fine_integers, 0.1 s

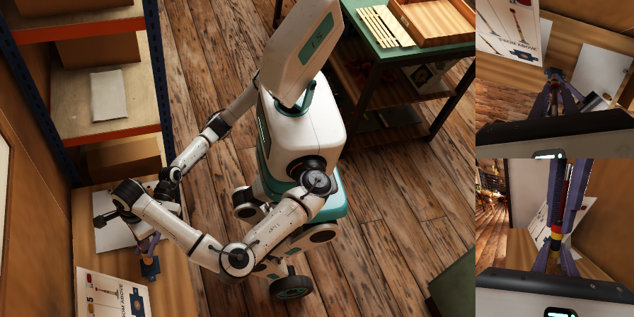R 534 266 131, 36 92 -17, 93 -36 1, 26. L 532 260 194, 0 1 -100, 50 -87 0, 29. Base. Camera 387 796 1311, -12 -58 -81, -99 14 5
53395,26613,13115,-16240,-11164,-13711,2574,53177,26029,19434,-30302,-8119,-77,2870,0,0,0

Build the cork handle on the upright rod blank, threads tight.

53450,26592,13101,-16244,-11120,-13691,0,53077,26021,19448,-31360,-684,41,110,-3,0,1
